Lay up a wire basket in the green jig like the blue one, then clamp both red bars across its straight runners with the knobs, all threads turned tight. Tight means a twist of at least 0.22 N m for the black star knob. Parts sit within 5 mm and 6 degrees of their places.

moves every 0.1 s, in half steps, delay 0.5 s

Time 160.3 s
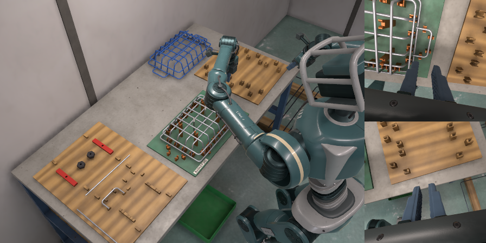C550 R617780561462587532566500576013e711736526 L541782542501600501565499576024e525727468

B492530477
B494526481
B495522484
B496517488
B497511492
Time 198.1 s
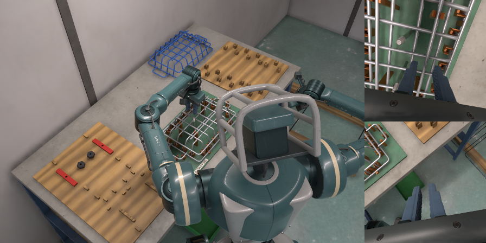C550 R601780503478587545590500544013e673736433 L502794515500600501420499559028e464733450

L413498474499464502500
L413500474499464502500
L413500474500464500500
L413500474500464500500
L413500474500464500500
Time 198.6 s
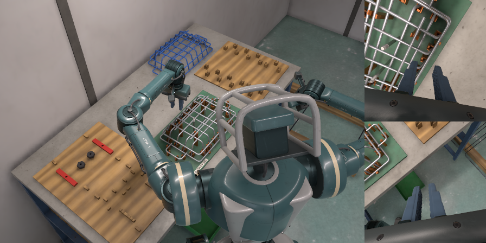C550 R601780503478587545590500544013e673736433 L482785509500600501405500532028e448727442

L413500474500464500500
L413500474500464500500
L413500474500464500500
L412500476499464502500
L412500476499464502500e478492466
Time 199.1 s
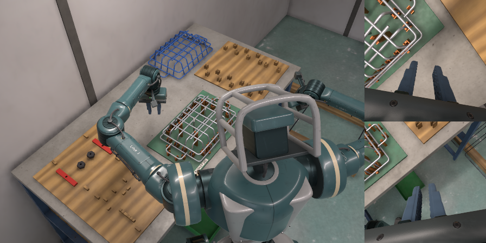C550 R601780503478587545590500544013e673736433 L459785501500600501400500499028e435728431

L413500474500464500500e479494469
L413498474500464500500
L413506474500464500500
L413516474500464500500
L421532475500464500500
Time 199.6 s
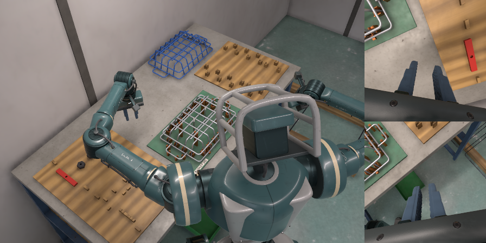C550 R601780503478587545590500544013e673736433 L435785494499600500406500465028e427728420

L432550480499464502500
L446566484499466502500
L463578490500472500500
L479576493500480500500
L493566497
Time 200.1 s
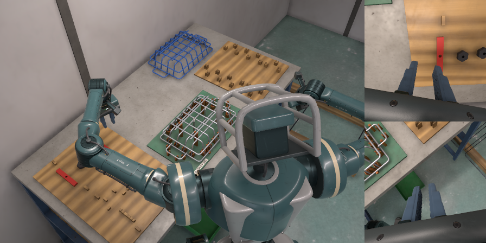C550 R601780503478587545590500544013e673736433 L413788487500600501423500436028e423730413

L498544499
L500520500
hold
hold
hold
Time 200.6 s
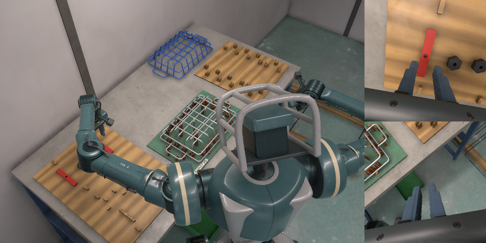C550 R601780503478587545590500544013e673736433 L404807485500600500439500421028e423737414

hold
L499500502500500500510
hold
L500500500
hold
L500502500
L502514501
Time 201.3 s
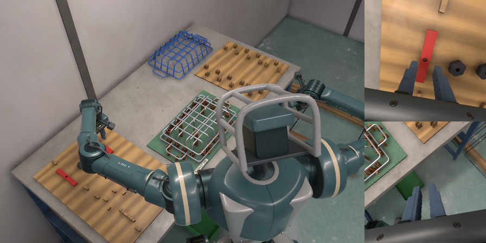C550 R601780503478587545590500544013e673736433 L403810485499600500439500421028e423738415

L503526499501502498500
L501530498
L501528498
L502526501
L500524500
L500518500
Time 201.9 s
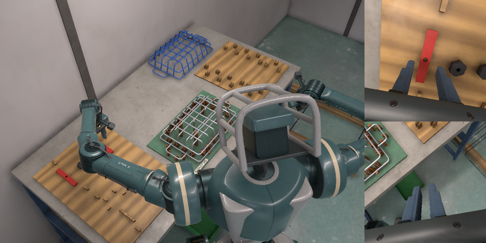C550 R601780503478587545590500544013e673736433 L404812485500600500439500421038e424740415

L500514500
hold
L500502500
hold
hold
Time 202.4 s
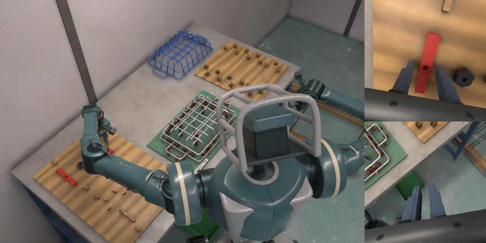C550 R601780503478587545590500544013e673736433 L404819485500600500438500421038e425743416

L500500500500500500462
hold
hold
hold
hold
hold
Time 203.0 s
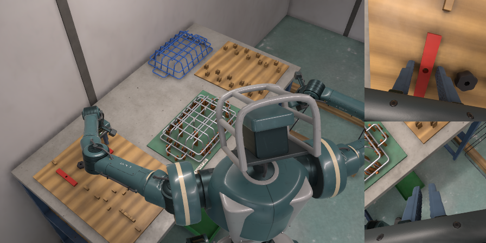C550 R601780503478587545590500544013e673736433 L404820485500600500438500421037e425743416

L500490500
L500472500
L500446500
L500424500
L500408500
Re499500502 L500398500e492454488
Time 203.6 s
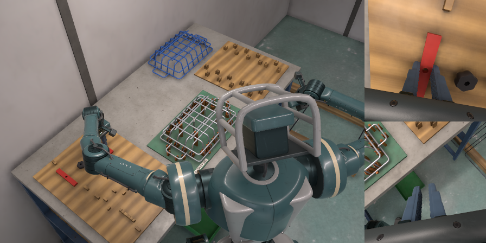C550 R601780503478587545590500544013e673736433 L404820485500600500438500421020e425743416

L515400505
L545412512
L574436520
L593464527
L603484529
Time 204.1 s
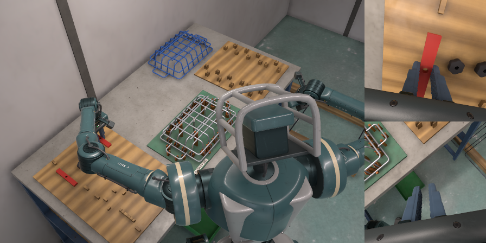C550 R601780503478587545590500544013e673736433 L404805485500600500438501421020e423737413

L605494530
L605498530
L606500528
L606500528e529492542
L605500530e535490544
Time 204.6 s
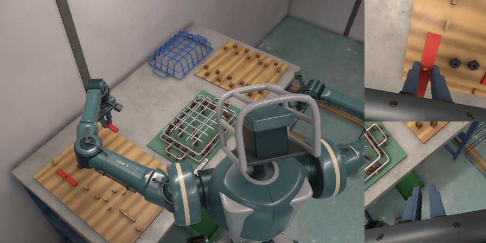C550 R601780503478587545590500544013e673736433 L418785488500600501438500421020e423728414

L605498530e541490549
L605498530500498500500
L605498530
L606498528
L606498528
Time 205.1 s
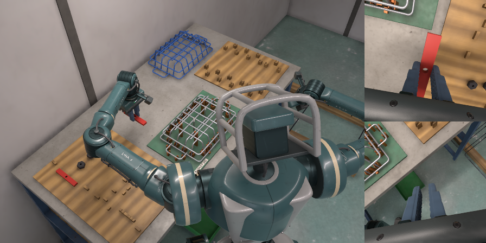C550 R601780503478587545590500543013e673736433 L449785497500600500438500421020e431726426

L605498530
L605500530
L603500529
L603502529
L601504528
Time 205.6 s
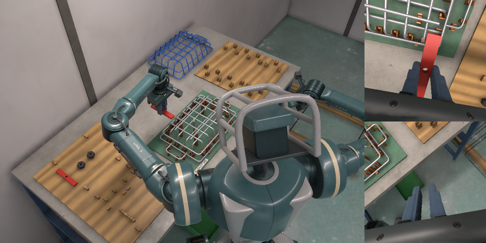C550 R601780503478587545590500543013e673736433 L477784505500600500439500421020e446726440

L588512524
L566520519
L539518511
L515510505
hold
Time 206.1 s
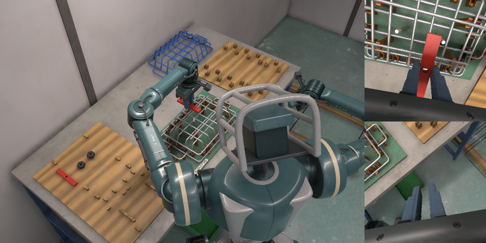C550 R601780503478587545590500543013e673736434 L503785512500600500439500421020e463727449

hold
hold
L500504500
L500508500
L500510500
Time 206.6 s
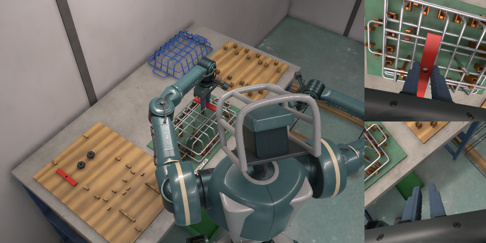C550 R601780503478587545590500544013e673736434 L518789517500600500439500421020e477730454

L500506500
L500506500
L500506500
L500504500
L500502500
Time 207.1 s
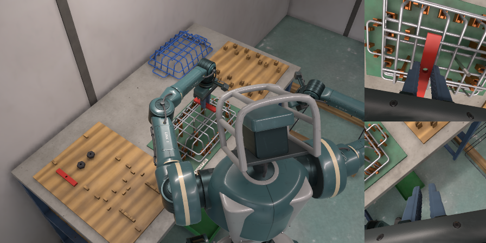C550 R601780503478587545590500544013e673736433 L518790517500600500439500421020e477730454

hold
hold
L500500500
hold
L500502500
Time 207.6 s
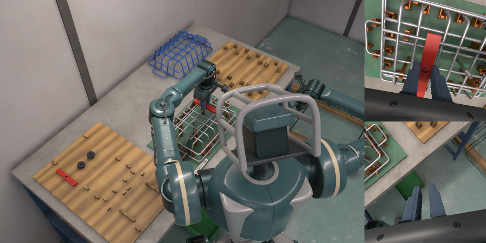C550 R601780503478587545590500543013e673736433 L518792517500600500439500421020e478731454

L500510500
L500520500
L500522500
L500520500
L500516500
L500514500
hold
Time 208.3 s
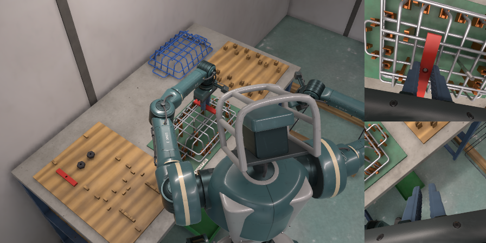C550 R601780503478587545590500544013e673736433 L518793517500600500439500421020e478732454

hold
L500502500500498500522
hold
hold
hold
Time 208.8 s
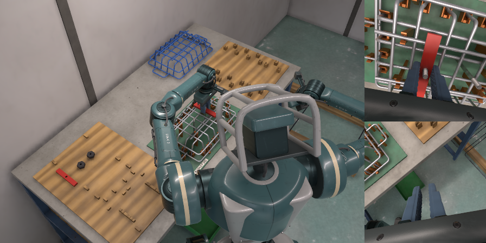C550 R601780503478587545590500544013e673736433 L518798517500600500439500421020e478735454

L498496499
L496476498
L489454495
L464444482
L438448468
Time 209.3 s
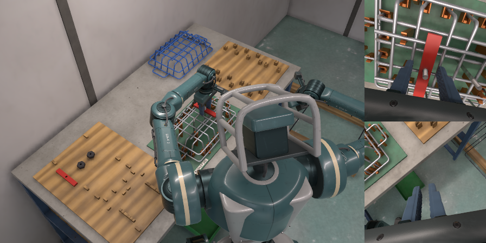C550 R601780503478587545590500544013e673736433 L518798517500600500440500420042e478735454

L416464458
L407482454
L405494453
L403500452e413490445
L403502452
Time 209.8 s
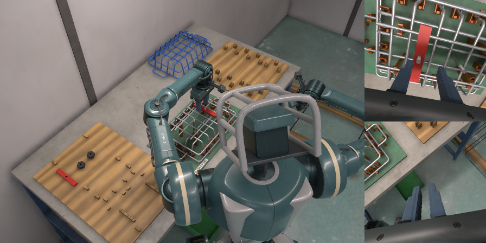C550 R601780503478587545590500544013e673736433 L512789514500600501440501420042e473730453

L403500452
L403500452
L402500454
L402502454500502500500
L403502452
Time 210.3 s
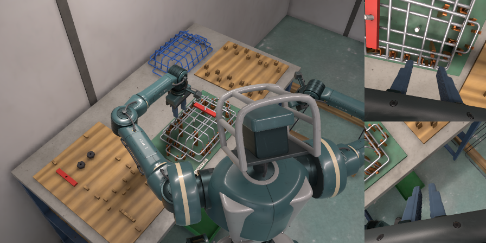C550 R601780503478587545590500544013e673736433 L487786502500600501440501420042e448726441

L403500452
L403500452
L403500452
L403500452e472502435
L403500452e477500435
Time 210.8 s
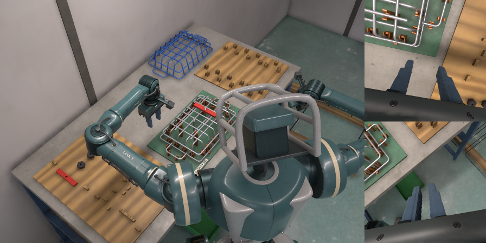C550 R601780503478587545590500544013e673736433 L459786487501600501439501421042e427727419

L403500452
L403500452
L402500454
L402500454
L403500452
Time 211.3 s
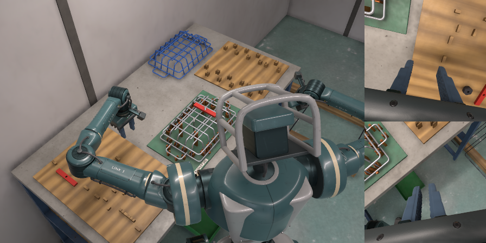C550 R601780503478587545590500544013e673736433 L433786474501600501439501421042e418728401

L403502452
L403502452
L405506453
L407514454
L412534458
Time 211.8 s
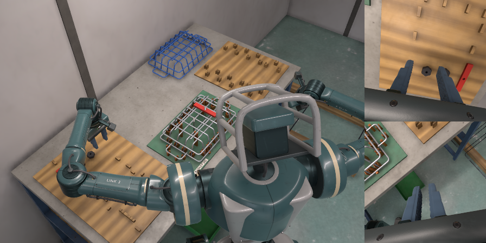C550 R601780503478587545590500544013e673736433 L409786463501600501439501421042e415730389

L422554463
L442576472
L464588484
L484580493e501510518
L495562498
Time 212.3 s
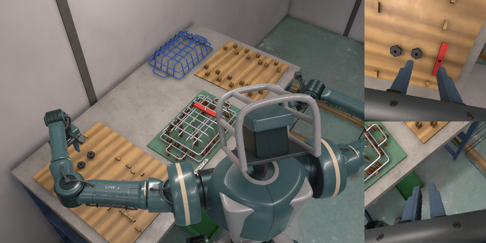C550 R601780503478587545590500544013e673736433 L381790449501600501439501421042e414732381

L500532500
L500512500
hold
hold
hold
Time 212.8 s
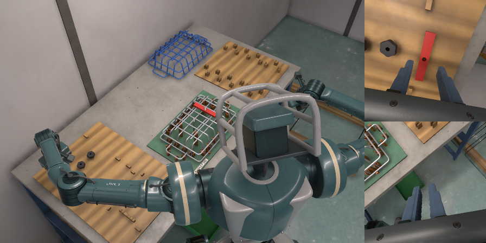C550 R601780503478587545590500544013e673736433 L372808444501600501439501421042e414735385

hold
L499512502500500500496
L499524502
L501530503
L501528503
L499524502499500502500
L500520500
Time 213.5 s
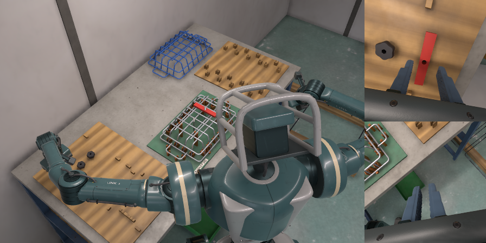C550 R601780503478587545590500544013e673736433 L372811444500600501439501421041e414736386

L500516500
L500512500
hold
L500502500
hold
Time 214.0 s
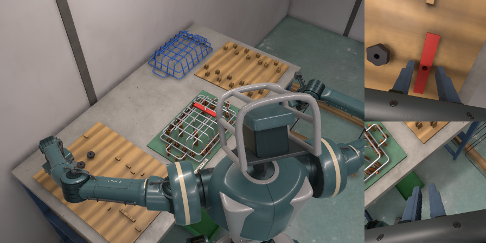C550 R601780503478587545590500544013e673736433 L372818445500600500439500421038e415738389

hold
L500502500500500500462
hold
hold
hold
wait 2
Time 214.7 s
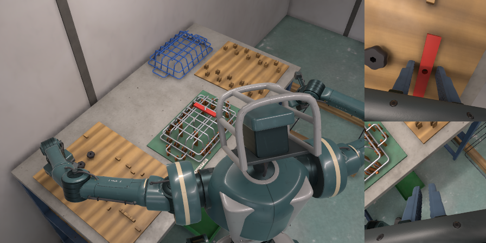C550 R601780503478587545590500544013e673736433 L372820445500600500439500421038e415739389

L500492500
L500476500
L500450500
L500430500
L500414500
L499402502
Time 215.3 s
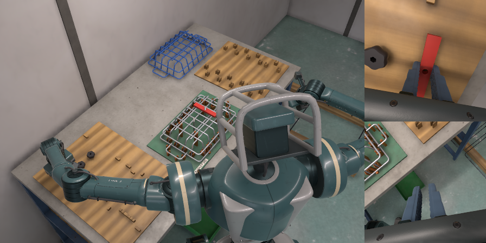C550 R601780503478587545590500544013e673736433 L372820445500600500439500421020e415739389

L513402506
L534410513
L557432524
L579458534
L593480538
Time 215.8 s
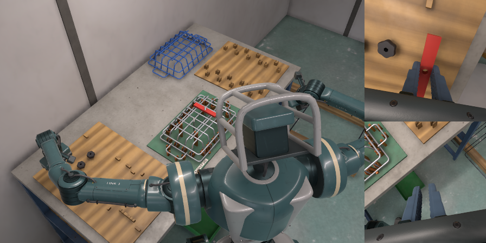C550 R601780503478587545590500543013e673736433 L372804445500600501439500421020e414734384

L596492539
Re502500501 L596498539e501492513
L596500539e504490521
L596498539e503490528
L596498539
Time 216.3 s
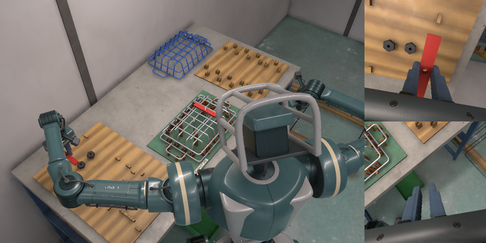C550 R601780503478587545590500543013e673736433 L386786451499600500439500421020e414732381

L596500541
L596500539
L596498539
L595498538
L596500539e518488558
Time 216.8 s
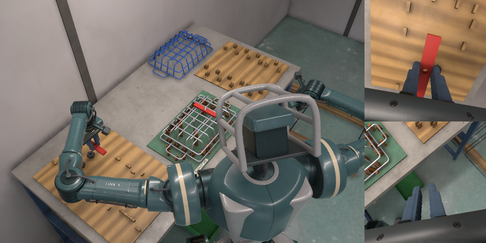C550 R601780503478587545590500544013e673736433 L409785460500600500439500421020e414730385

L596500539e522486563
L596498539e526490564
L595498538e531492567
L594498540e537494569
L594498540e543490570
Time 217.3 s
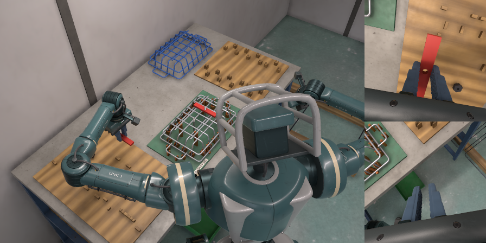C550 R601780503478587545590500543013e673736433 L438785472500600500439500421020e418728402

L596498539
L596500539
L596500539
L596500539
L595502538
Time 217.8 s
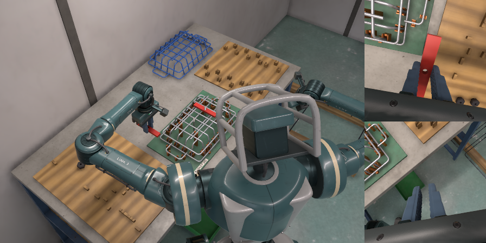C550 R601780503478587545590500543013e673736433 L463785483500600500439500421020e427725420

L593506538
L579512534
L557520524
L534518513
L513508506
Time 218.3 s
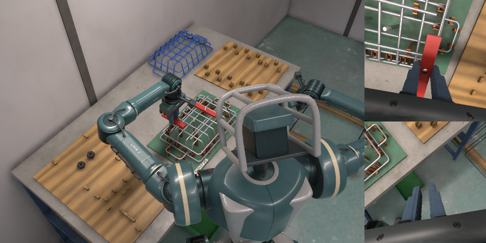C550 R601780503478587545590500543013e673736434 L487785492500600500439500421020e440725435

hold
hold
hold
L500504500
L500508500
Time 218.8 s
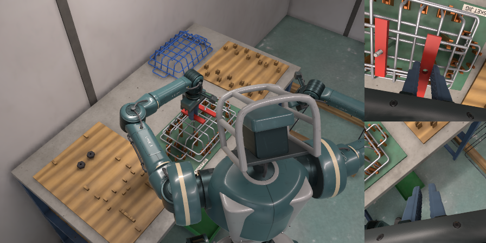C550 R601780503478587545590500544013e673736434 L505789500500600500439500421020e455727446

L500508500
L500506500
L501506498
L500504500
L500504500
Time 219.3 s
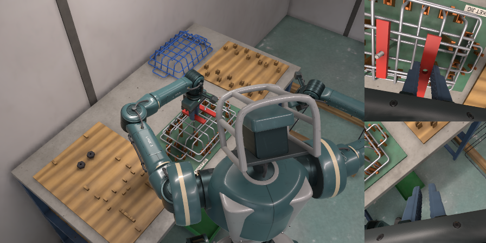C550 R601780503478587545590500544013e673736433 L505790500500600500439500421020e455728446

hold
hold
L500500500
hold
hold
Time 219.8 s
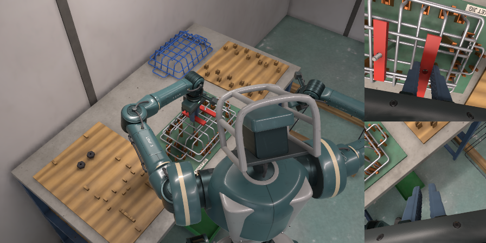C550 R601780503478587545590500543013e673736433 L505792500500600501439500421020e455728446

L500508500500498500500
L500520500
L500524500
L500520500
L498514499
L498510499
L500506500
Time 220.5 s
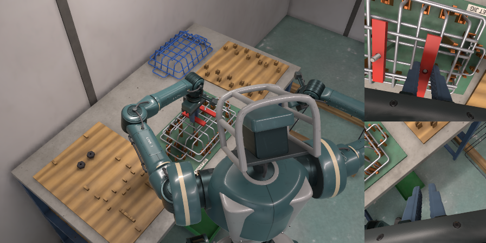C550 R601780503478587545590500544013e673736433 L505794500500600500440500420020e455729446

hold
hold
hold
hold
L500502500500500500522
